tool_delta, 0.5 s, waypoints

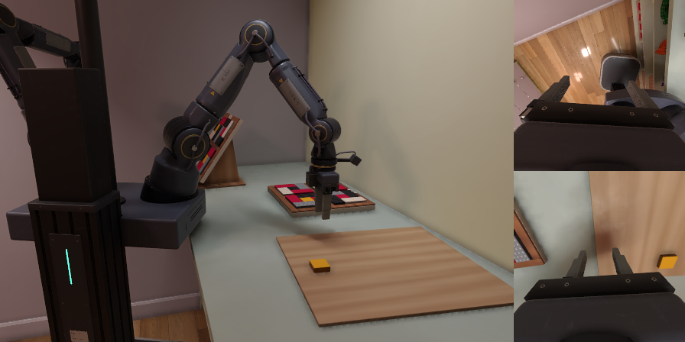R 179 358 948, 0 100 0, 17 0 -99, 48. L -646 123 1354, 0 100 0, 99 0 -13, 110. Base. Camera 436, 0 25 97, 100 1 0

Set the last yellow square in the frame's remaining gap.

R433676516500500503500 L500500500500500500500
